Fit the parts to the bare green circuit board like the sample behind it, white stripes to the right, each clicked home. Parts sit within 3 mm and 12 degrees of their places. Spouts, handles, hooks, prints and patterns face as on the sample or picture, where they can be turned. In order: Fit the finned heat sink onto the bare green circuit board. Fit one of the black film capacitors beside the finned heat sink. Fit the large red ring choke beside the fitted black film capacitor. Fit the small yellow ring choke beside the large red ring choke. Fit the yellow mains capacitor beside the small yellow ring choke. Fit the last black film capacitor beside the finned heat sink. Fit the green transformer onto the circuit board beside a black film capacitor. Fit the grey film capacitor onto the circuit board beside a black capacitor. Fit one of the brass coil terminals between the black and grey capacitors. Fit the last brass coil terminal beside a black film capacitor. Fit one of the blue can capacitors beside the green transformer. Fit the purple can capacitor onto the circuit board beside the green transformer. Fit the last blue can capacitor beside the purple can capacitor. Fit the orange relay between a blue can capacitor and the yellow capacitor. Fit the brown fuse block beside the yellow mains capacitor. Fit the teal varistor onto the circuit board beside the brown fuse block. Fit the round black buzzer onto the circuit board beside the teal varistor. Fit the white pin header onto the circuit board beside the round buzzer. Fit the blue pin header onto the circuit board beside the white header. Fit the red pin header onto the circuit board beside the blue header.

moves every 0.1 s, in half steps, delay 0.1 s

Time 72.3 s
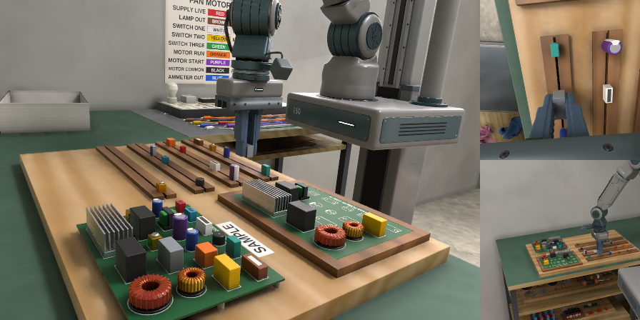C514 R506535411500600499417499444012e525409465

R530468421
R538486402
R543498394
R544500392500498500500
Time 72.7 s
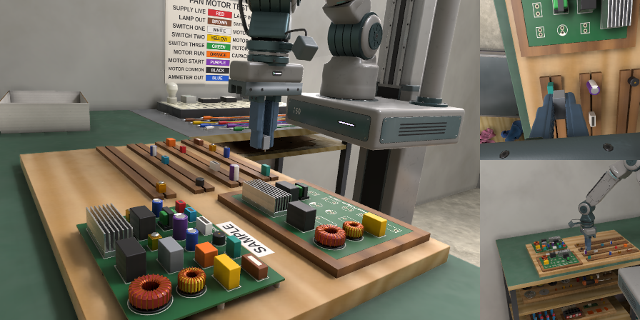C514 R513531392500600500417500444012e529413456

R543500394
R543500394
R540502399
R538504407
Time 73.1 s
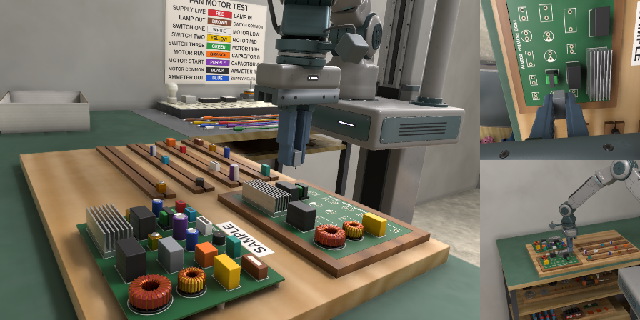C514 R522531370500600501417500444012e533423443

R532508422
R526512437
R516514459
R509514475
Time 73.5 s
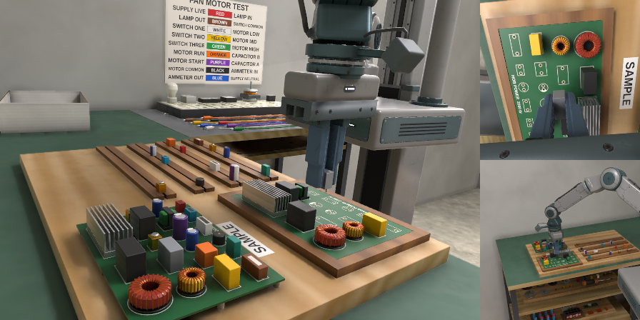C514 R528533357500600501417501444012e537432434

R504510489
hold
hold
hold
hold
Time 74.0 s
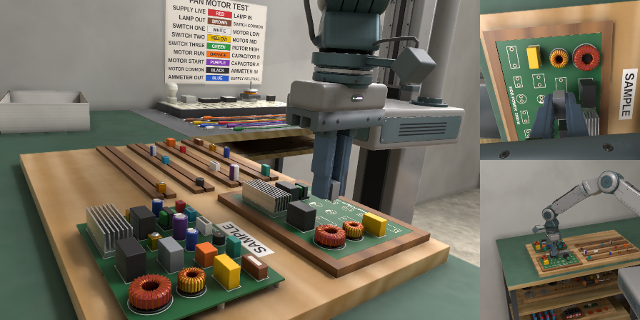C514 R528535356500600500417500444012e537434433

R499510497
R500520496
R500526496500502500500
R499524497
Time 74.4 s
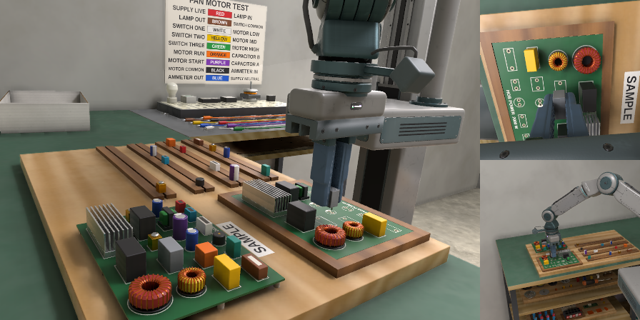C514 R528538355500600500417500444012e537436431

R498520499
R500518500
R501514498
R500510500
